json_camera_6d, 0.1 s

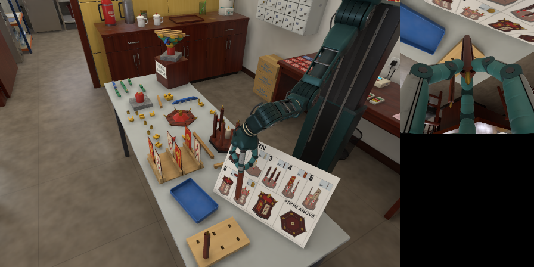R 154 124 894, -3 89 45, 69 35 -64, 13, tips 0 -14 151, 13 8 151, -13 7 152. Base. Camera 896, 2 -78 -62
{"arm": {"position": [0.154, 0.124, 0.894], "rotation": [0.727, -0.291, 0.621, 0.685, 0.350, -0.639], "gripper": 0.013, "thumb": [0.000, -0.014, 0.151], "index": [0.013, 0.008, 0.151], "middle": [-0.013, 0.007, 0.152]}, "base": [0.000, 0.000, 0.000]}

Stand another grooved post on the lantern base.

{"arm": {"position": [0.141, 0.112, 0.904], "rotation": [0.921, -0.051, 0.386, 0.377, 0.361, -0.853], "gripper": 0.013, "thumb": [0.000, 0.008, 0.138], "index": [-0.015, -0.009, 0.130], "middle": [0.016, -0.009, 0.130]}, "base": [0.000, 0.000, 0.000]}
